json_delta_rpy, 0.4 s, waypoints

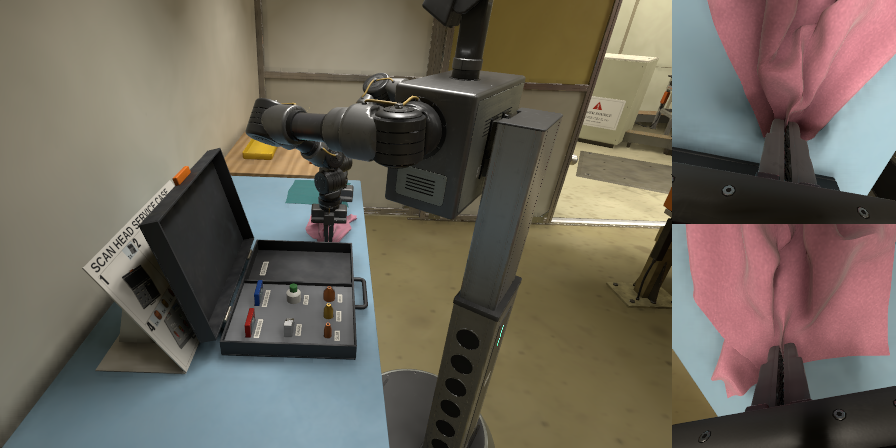R 477 -114 14, 0 0 -100, 85 52 0, 3. L 392 46 21, 0 0 -100, -80 -60 0, 3. Base. Camera -294 965 697, 51 -72 -47, -80 -60 3

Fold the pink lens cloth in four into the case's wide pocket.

{"right": {"position": {"x": 2.0, "y": 0.0, "z": 3.8}, "rotation": {"roll": 0.0, "pitch": 0.3, "yaw": -0.1}, "grip": 0.00}, "left": {"position": {"x": 1.7, "y": 0.0, "z": 4.9}, "grip": 0.04}}
